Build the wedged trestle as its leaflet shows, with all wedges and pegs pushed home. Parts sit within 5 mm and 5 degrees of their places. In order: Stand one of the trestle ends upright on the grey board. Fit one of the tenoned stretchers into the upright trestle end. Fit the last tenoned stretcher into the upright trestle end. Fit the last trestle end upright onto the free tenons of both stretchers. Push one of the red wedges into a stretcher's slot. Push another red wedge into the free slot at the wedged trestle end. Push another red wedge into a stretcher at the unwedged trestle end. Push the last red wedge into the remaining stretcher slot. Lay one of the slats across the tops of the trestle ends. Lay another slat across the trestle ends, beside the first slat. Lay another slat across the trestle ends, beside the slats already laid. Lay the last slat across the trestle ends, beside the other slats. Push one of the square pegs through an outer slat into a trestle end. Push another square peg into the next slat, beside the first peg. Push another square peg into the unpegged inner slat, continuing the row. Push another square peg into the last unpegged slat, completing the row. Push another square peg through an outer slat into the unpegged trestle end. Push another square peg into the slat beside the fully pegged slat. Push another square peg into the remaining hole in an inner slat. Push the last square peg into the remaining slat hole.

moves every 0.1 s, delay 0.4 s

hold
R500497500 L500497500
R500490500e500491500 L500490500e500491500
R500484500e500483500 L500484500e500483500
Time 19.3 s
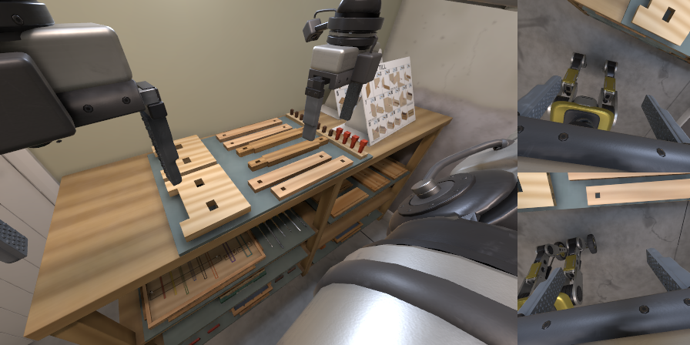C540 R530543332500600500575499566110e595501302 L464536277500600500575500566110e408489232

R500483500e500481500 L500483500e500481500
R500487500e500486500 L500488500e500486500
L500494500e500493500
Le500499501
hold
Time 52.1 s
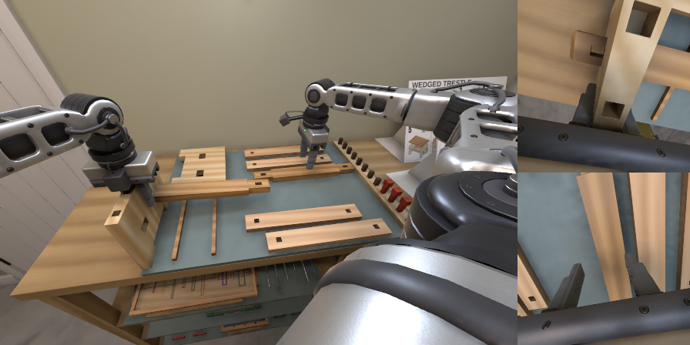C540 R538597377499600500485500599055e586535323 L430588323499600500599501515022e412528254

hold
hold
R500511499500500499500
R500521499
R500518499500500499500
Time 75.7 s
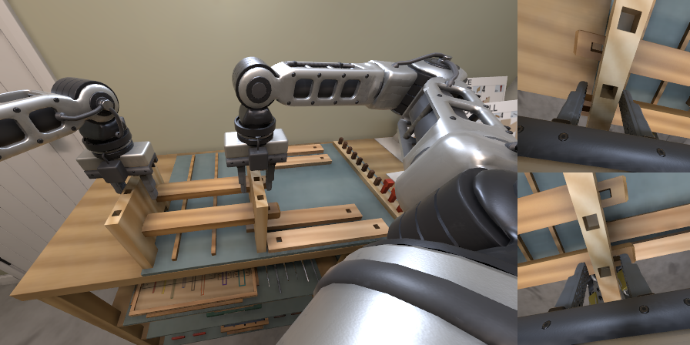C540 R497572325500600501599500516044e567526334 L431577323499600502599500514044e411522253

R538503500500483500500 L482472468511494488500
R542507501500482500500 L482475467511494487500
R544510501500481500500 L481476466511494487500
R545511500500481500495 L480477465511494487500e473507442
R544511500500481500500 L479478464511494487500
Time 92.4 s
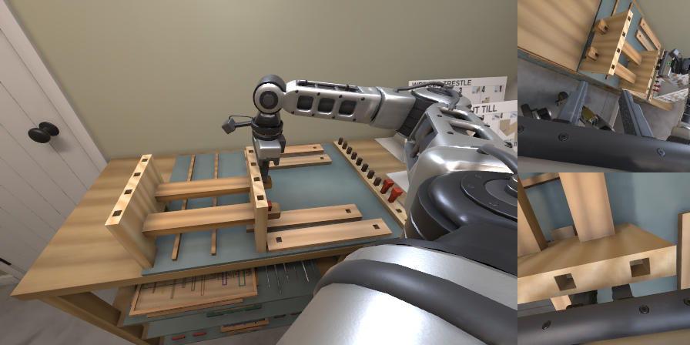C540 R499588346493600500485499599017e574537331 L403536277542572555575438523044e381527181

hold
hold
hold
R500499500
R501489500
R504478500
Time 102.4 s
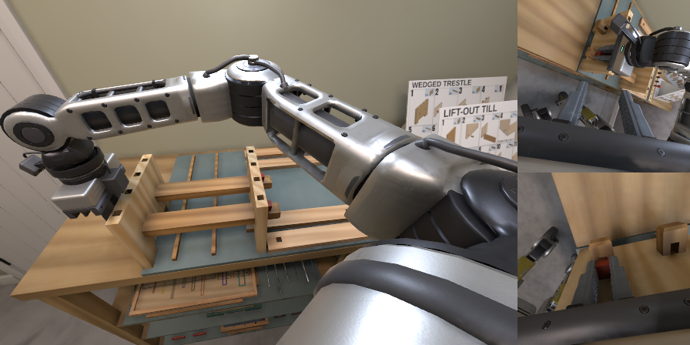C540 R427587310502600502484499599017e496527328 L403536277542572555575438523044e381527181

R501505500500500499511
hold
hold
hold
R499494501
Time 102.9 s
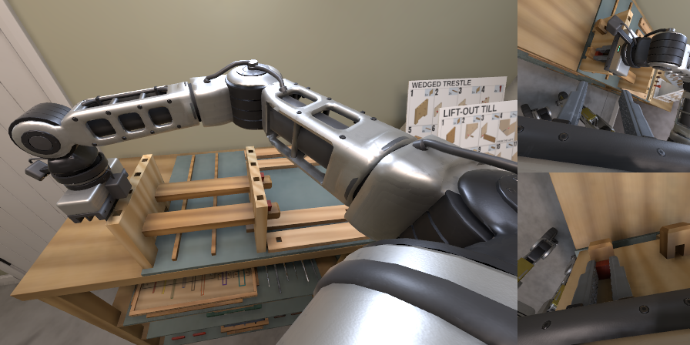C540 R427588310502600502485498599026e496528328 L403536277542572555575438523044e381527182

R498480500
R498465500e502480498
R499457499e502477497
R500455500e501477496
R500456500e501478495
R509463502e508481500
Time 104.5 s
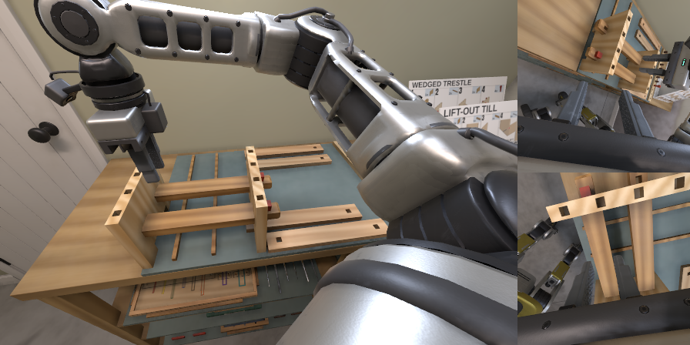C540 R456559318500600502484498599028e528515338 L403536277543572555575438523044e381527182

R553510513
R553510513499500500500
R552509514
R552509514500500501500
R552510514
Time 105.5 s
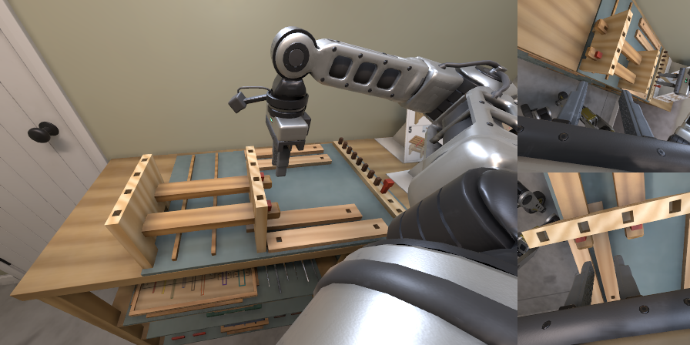C540 R514569333497600501484499599028e588531321 L403536277543572555575438523044e381527181

R552511514500500501500
R552512514
R552512514500500500500
R552512514
R552512514500500500500e507506478
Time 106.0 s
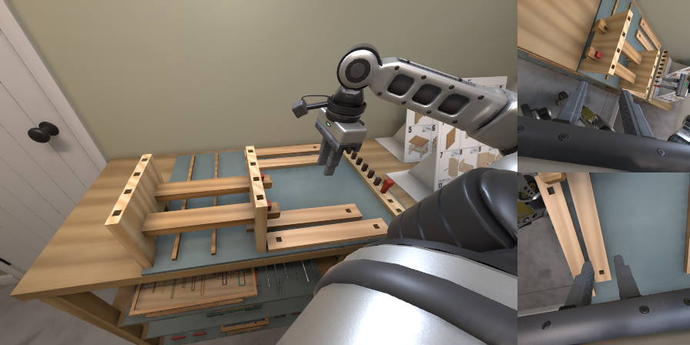C540 R540574339497600500485499599028e602537304 L403536277543572555575438523044e381527181

R551514513e505506482
R550517513500500500500e503504487
R547522512e502501491
R543530511501500500500e501503494
R530528508
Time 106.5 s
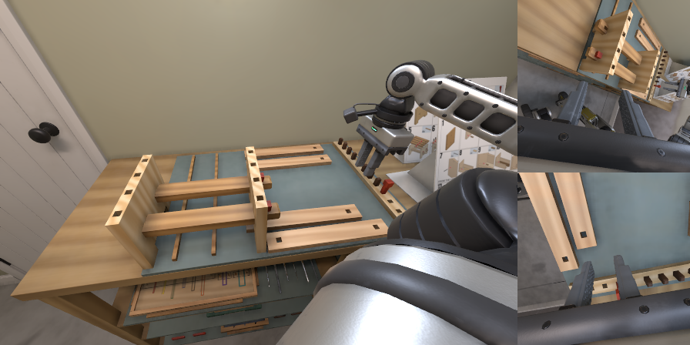C540 R571581348495600500485500599028e609541285 L403536277542572555575438523044e381527182

R514516504
hold
hold
R499500500
hold
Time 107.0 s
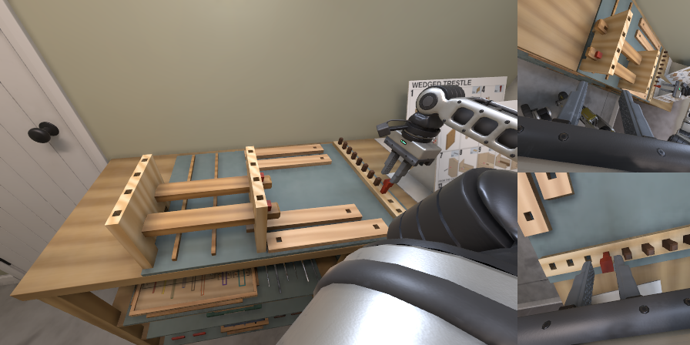C540 R592594353494600500485500599028e610542282 L403536277542572555575438523044e381527181

hold
R500508501
R500515501499501500500
R500513501
R500506500
R500502500
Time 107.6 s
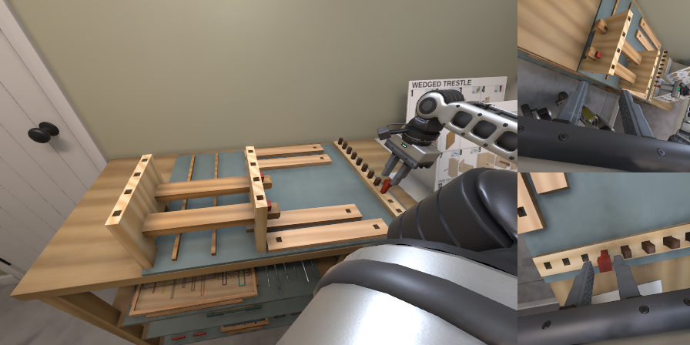C540 R593595353495600500485499599028e610543282 L403536277542572555575438523044e381527181

hold
hold
R500500500500500500480
hold
hold
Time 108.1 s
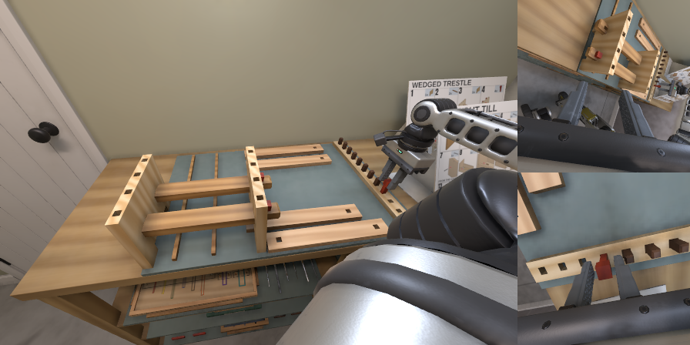C540 R593600353495600499486500599028e610543283 L403536277542572555575438523044e381527182

hold
R500497500
R500485500
R497472500
R484466498e500498502
R470466497e498501508
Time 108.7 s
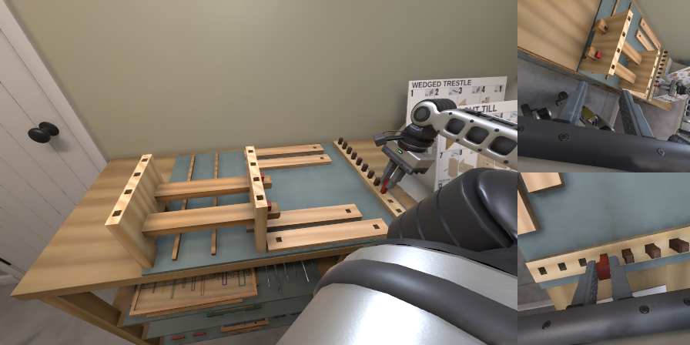C540 R593600353495600499486500599017e610543283 L403536277542572555575438523044e381527181

R459472496
R453479495
R450485494
R449488494
R449489494500500500500
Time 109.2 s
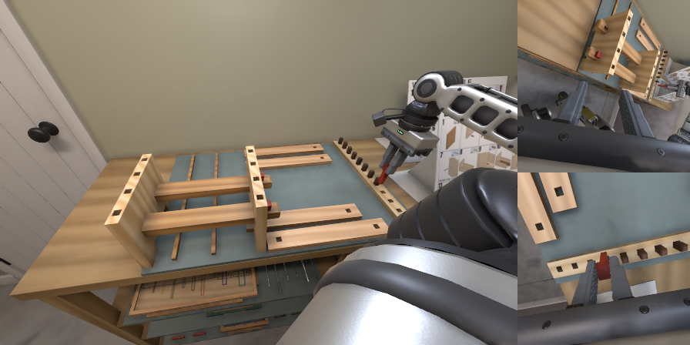C540 R584584352495600500486499599017e609542284 L403536277542572555575438523044e381527182

R449489494
R449489495500500499500
R449489495
R450488495
R451485495500500499500
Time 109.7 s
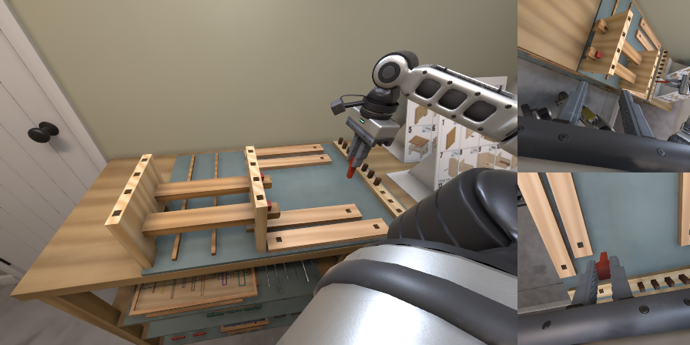C540 R557577349496600500486500599017e606538295 L403536277542572555575439523044e381527182

R452482495
R453479494500500499500
R454477495500500499500
R454476495500500499500e460483529
R453477495500500499500e458478525
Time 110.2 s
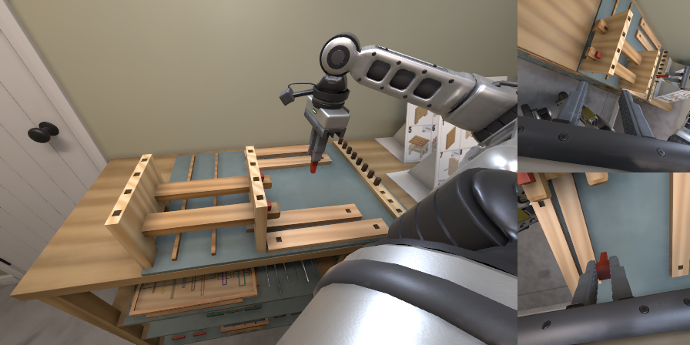C540 R529570346498600500486500599017e595533314 L403536277542572555575439523044e381527182

R453478496
R452482495
R450486495500500500500
R449490495
R448493494
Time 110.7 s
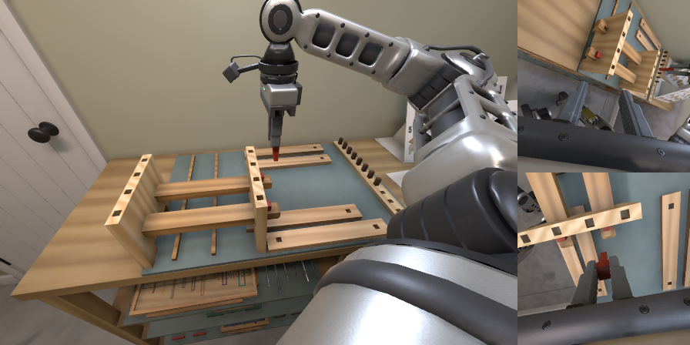C540 R501556343500600500486500599017e569523333 L403536277542572555575439523044e381527182

R448495494
R448496495
R448497495e452490496
R448498495e452490492
R449498495
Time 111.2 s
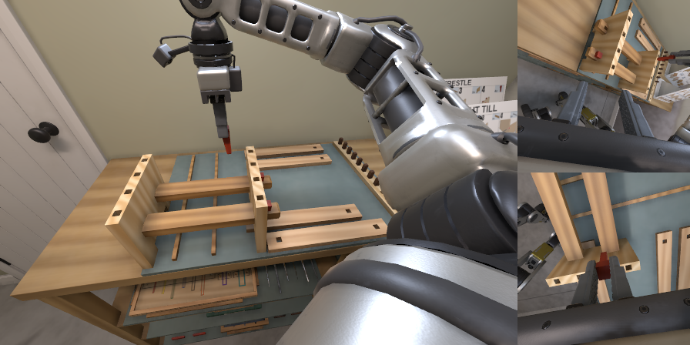C540 R473551340501600500486500599017e542516339 L403536277542572555575439523044e381527181

R449499494501500500500
R448501495
R449505495
R452513496501500500500
R459520497
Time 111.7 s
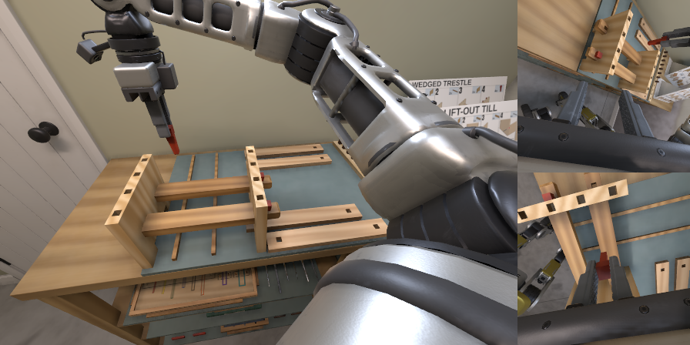C540 R445549337501600500486501599017e514512334 L403536277542572555575439523044e381527181

R476517498
R492508500
R500502502500500500500
hold
hold
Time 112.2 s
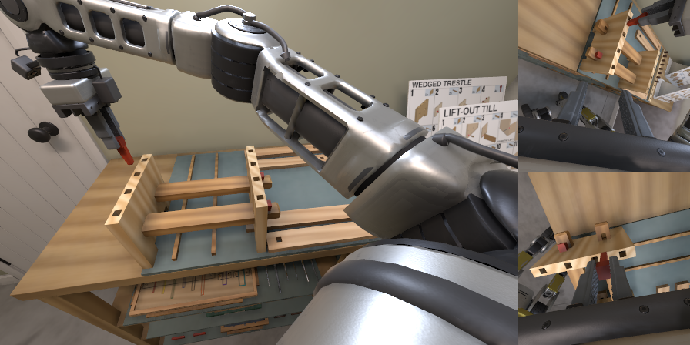C540 R422556334502600500486500599017e491515322 L403536277542572555575438523044e381527182

hold
R502516500
R502533500e508511509
R502541501501500500500e507515510
R502537500
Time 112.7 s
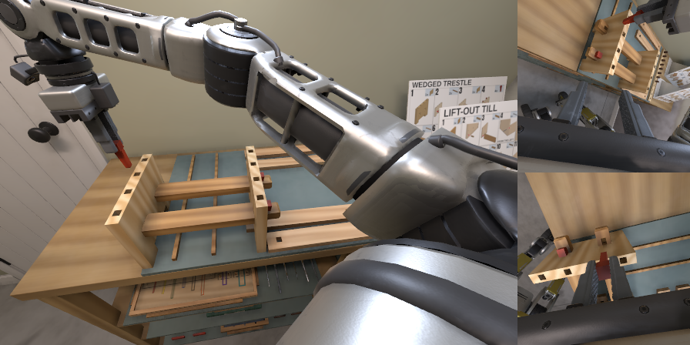C540 R422557335502600500486500599017e490516321 L403536277542572555575438523044e381527182

R502526499
R501515500
R500510500
R501511500
R501514501
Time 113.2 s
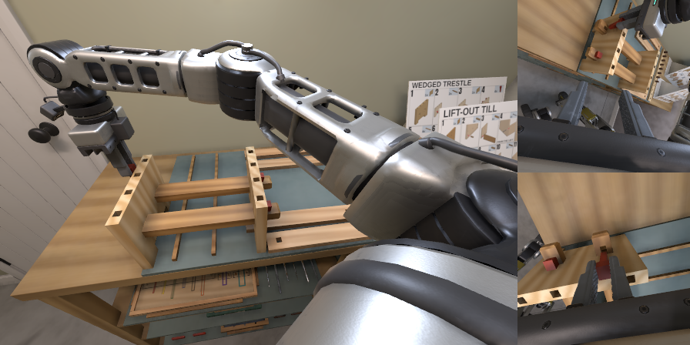C540 R423574334502600501486499599017e493522325 L403537277542572555575438523044e381527181

R501517500
R501520500
R501519500
R501516500
R500511500
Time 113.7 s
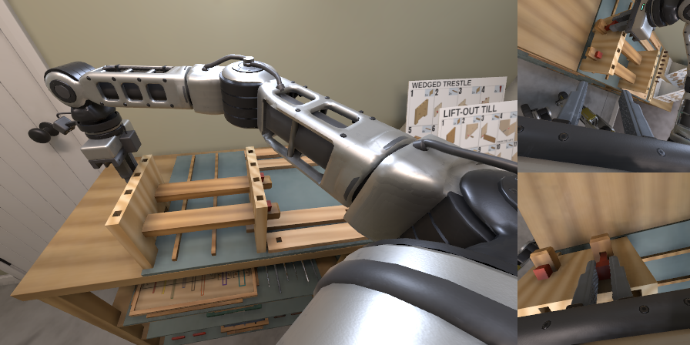C540 R423582335502600501486499599017e494527327 L403537277542572555575438523044e381527181

R500506501
hold
hold
R500505501500500500511
hold
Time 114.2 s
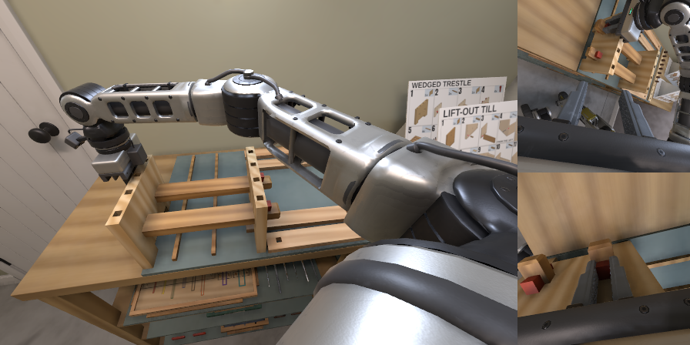C540 R423588335502600501486499599017e494531327 L403536277542572555575438523044e381527182

hold
R500501500
R500499500
R499487500
R499472500e497483498
R499459499e497476496
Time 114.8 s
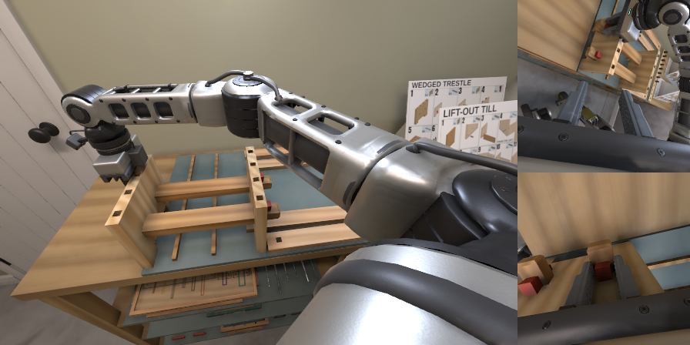C540 R423589335502600501486499599028e494531327 L403537277542572555575438523044e381527182

R499453500
R501453500
R504459502
R517470510
R531482518
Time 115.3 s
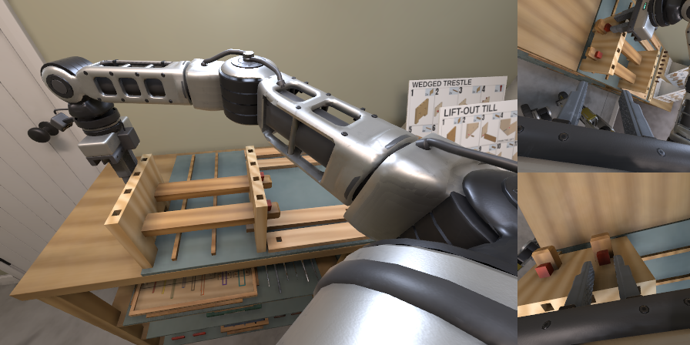C540 R423575335502600501486499599028e494524326 L403536277542572555575438523044e381526182

R542494524e540495523
R546503527499500500503e545500523
R547509528e546505520
R547512527500500500507
R547513527
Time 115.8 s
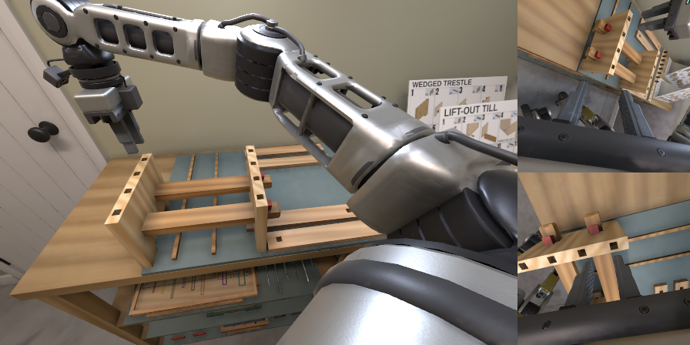C540 R435559341502600502486499599028e505516331 L403536277543572555575438523044e381526182

R546514527500500500506
R546515528
R545515528499499500504e538507503
R545516528
R545518527500500500506
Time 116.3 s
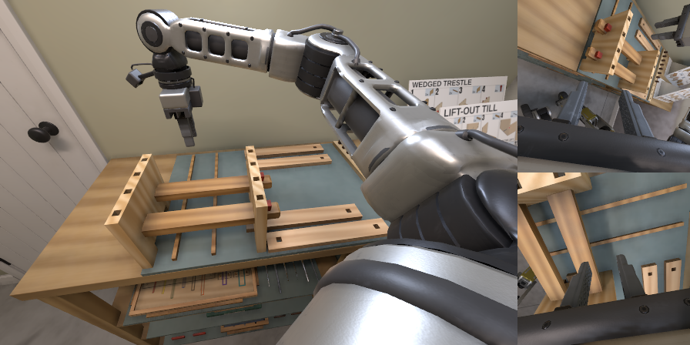C540 R461565357501600501486499599041e530520339 L403536277542572555575438523044e381527182

R545520526
R544520526500500500504
R544522525
R544524524
R544526524e523506493
